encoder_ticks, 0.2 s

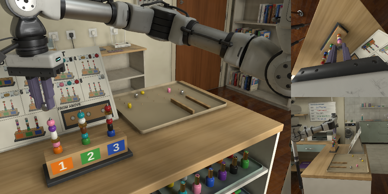R joints -18 103 -81 82 101 -101 -39, 531 491 210, 2 0 -100, 64 77 1, 18. Torso joints 656. Base. Camera -18 516 426, 81 -44 -39, -49 -87 -3
1848,3220,1121,2978,3197,903,1604,18,656,0,0,2048

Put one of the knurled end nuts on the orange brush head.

1851,3217,1120,2982,3195,906,1603,13,656,0,0,2048
